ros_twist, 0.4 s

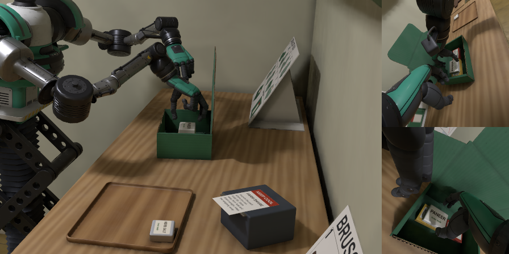R 539 21 82, 0 -2 -100, 99 10 0, 63, tips 15 8 124, 24 86 126, 6 86 125, -10 40 66, -22 39 59. L 484 152 145, 10 2 -100, -52 85 -4, 35, tips 15 -22 124, 24 -72 125, 6 -72 125, -10 -40 67, -21 -39 60. Base. Camera 770 -1414 533, -14 94 -32, 99 16 2

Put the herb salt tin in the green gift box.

right_twist: {linear: {x: -0.023, y: -0.226, z: 0.063}, angular: {x: 0.00, y: 0.00, z: -0.60}}
right_gripper: {position: 0.072}
right_thumb: {thumb_x: 0.000, thumb_y: -0.011, thumb_z: 0.000}
right_index: {index_x: 0.000, index_y: 0.009, index_z: 0.000}
right_middle: {middle_x: 0.000, middle_y: 0.009, middle_z: 0.000}
right_ring: {ring_x: 0.000, ring_y: 0.000, ring_z: 0.000}
right_little: {little_x: 0.000, little_y: 0.000, little_z: 0.000}
left_twist: {linear: {x: 0.000, y: 0.000, z: 0.000}, angular: {x: 0.00, y: 0.00, z: 0.00}}
left_gripper: {position: 0.035}
left_thumb: {thumb_x: 0.000, thumb_y: 0.000, thumb_z: 0.000}
left_index: {index_x: 0.000, index_y: 0.000, index_z: 0.000}
left_middle: {middle_x: 0.000, middle_y: 0.000, middle_z: 0.000}
left_ring: {ring_x: 0.000, ring_y: 0.000, ring_z: 0.000}
left_little: {little_x: 0.000, little_y: 0.000, little_z: 0.000}
cmd_vel: {linear: {x: 0.000, y: 0.000}, angular: {z: 0.000}}
